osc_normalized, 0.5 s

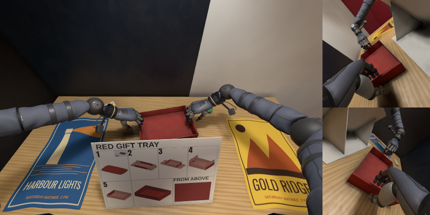R 545 -181 861, -3 17 -98, -17 97 18, 32, tips 16 23 124, 21 70 125, 4 70 125, -12 70 121, -27 72 109. L 490 137 875, 3 -17 -98, -18 97 -17, 30, tips 15 -24 124, 21 -70 126, 5 -70 125, -13 -70 122, -28 -73 110. Base. Head 0 49. Camera 128 0 1442, 66 0 -75, 0 -100 0

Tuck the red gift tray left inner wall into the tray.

[0.000, 0.000, 0.000, 0.000, 0.000, 0.000, 0.35, 0.000, 0.000, 0.000, 0.000, 0.000, 0.000, 0.000, 0.000, 0.000, 0.000, 0.000, 0.000, 0.000, 0.000, 0.000, 0.002, 0.008, -0.056, 0.000, 0.000, 0.000, 0.38, 0.000, 0.000, 0.000, 0.000, 0.000, 0.000, 0.000, 0.000, 0.000, 0.000, 0.000, 0.000, 0.000, 0.000, 0.000, 0.000, 0.000, 0.000, 0.000, 0.000]
